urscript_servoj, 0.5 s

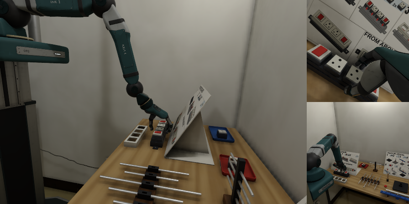R joints -24 75 89 -23 21, 592 271 817, -3 22 -97, 99 13 0, 61, tips 15 8 125, 22 85 125, 4 85 125. Torso joints 812. Base. Camera 800 -482 1115, -31 93 -21, 95 32 5
servoj([-0.4271, 1.3092, 1.5562, -0.4023, 0.3705])
rq_move(93)
set_thumb([0.015, 0.008, 0.125])
set_index([0.022, 0.085, 0.125])
set_middle([0.004, 0.085, 0.125])
set_torso([0.812])
set_base([0.000, 0.000, 0.0000])

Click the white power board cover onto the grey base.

servoj([-0.4497, 1.1449, 1.8456, -0.5396, 0.4033])
rq_move(53)
set_thumb([0.015, 0.001, 0.125])
set_index([0.021, 0.092, 0.125])
set_middle([0.004, 0.093, 0.125])
set_base([0.000, 0.000, -0.0005])
